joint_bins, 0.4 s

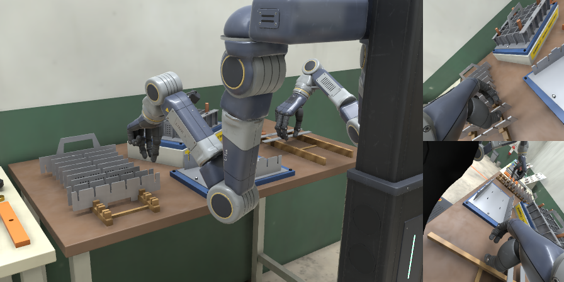R joints 43 41 -30 79 62 -115 -82, 457 -273 76, -1 0 -100, 1 100 0, 32, tips 15 23 125, 23 70 125, 6 70 125, -10 40 67, -22 39 60. L joints 5 14 13 122 9 -99 -14, 440 263 112, 3 -1 -100, -100 1 -3, 20, tips 15 -29 124, 24 -64 126, 7 -64 125, -10 -40 66, -22 -39 60. Torso joints 611. Base. Camera -590 765 505, 79 -54 -30, -56 -83 0

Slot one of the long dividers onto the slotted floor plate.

128 128 128 128 128 128 128 86 128 128 128 128 128 128 128 128 128 128 128 128 128 128 128 170 141 154 109 153 114 74 53 128 128 128 128 128 128 128 128 128 128 128 128 128 128 128 128 128 128 128
